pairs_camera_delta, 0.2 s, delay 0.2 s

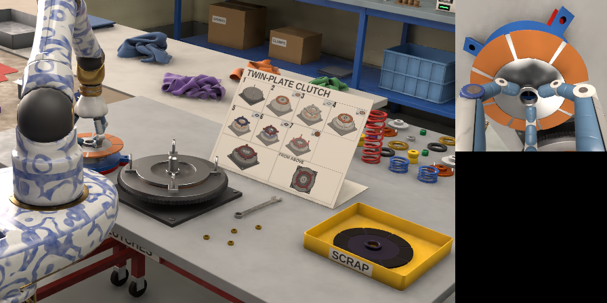R -381 -19 2024, -6 93 36, 100 3 8, 33, tips 0 -27 132, 19 10 131, -22 12 131. Base. Camera 822, 6 -93 -37

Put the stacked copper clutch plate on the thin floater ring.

position x=+67 y=-26 z=-58 rotation rx=+0.0 ry=-0.1 rz=+0.3 grip=-15 thumb thumb_x=+0 thumb_y=+15 thumb_z=-9 index index_x=-21 index_y=-11 index_z=-17 middle middle_x=+21 middle_y=-12 middle_z=-15 | base forward=+0 left=+0 turn_left=+0.0
